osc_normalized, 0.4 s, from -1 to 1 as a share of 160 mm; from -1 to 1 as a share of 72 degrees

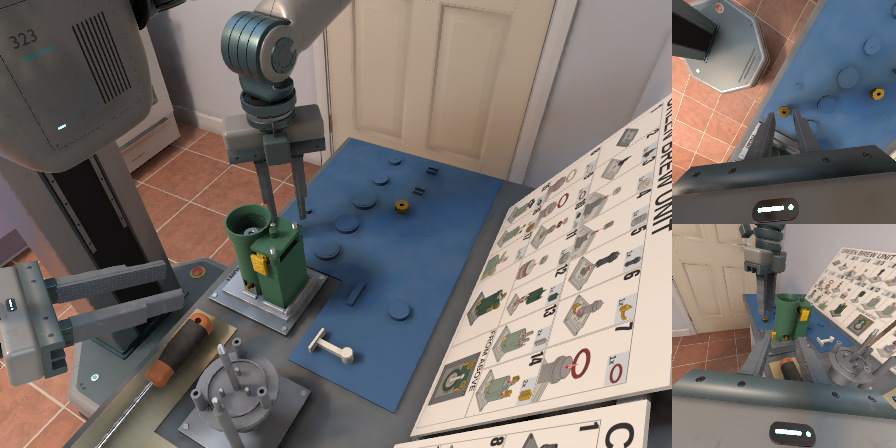R 435 -191 99, 39 86 -34, 91 -42 0, 46. L 461 29 51, 0 0 -100, 76 65 0, 33. Camera 808 -386 538, -38 61 -70, 87 49 -4

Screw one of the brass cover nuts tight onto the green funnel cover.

[0.000, 0.000, 0.000, 0.000, 0.000, 0.000, 0.28, 0.000, 0.000, -0.047, 0.000, 0.001, 0.002, 0.49]
